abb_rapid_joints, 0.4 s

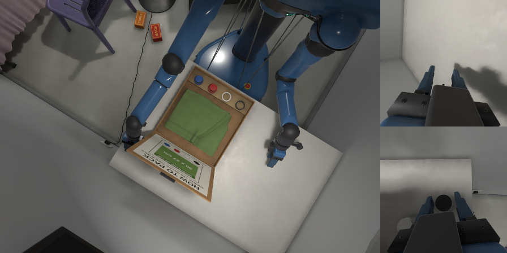R joints 4 51 32 13 -48 -22, 828 -235 33, 59 13 -80, 21 -98 0, 53. L joints 22 1 125 3 -87 -95, 513 380 103, 60 19 -78, -75 -22 -63, 44. Torso joints 597. Base. Camera 632 -10 1445, -4 -2 -100, -52 86 0
T_ROB_R: MoveAbsJ [4.4,51.3,32.3,13.4,-48.2,-22.0], vmax, fine, tool0;
T_ROB_R: g_MoveTo 52.7;
T_ROB_L: MoveAbsJ [22.3,1.2,125.0,3.1,-87.3,-95.0], vmax, fine, tool0;
T_ROB_L: g_MoveTo 43.7;
Set_torso [596.6];
Set_base [0.0,0.0,0.0];

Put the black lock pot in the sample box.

T_ROB_R: MoveAbsJ [4.4,51.4,32.1,13.4,-48.1,-22.0], vmax, fine, tool0;
T_ROB_R: g_MoveTo 49.7;
Set_base [0.0,0.1,0.0];
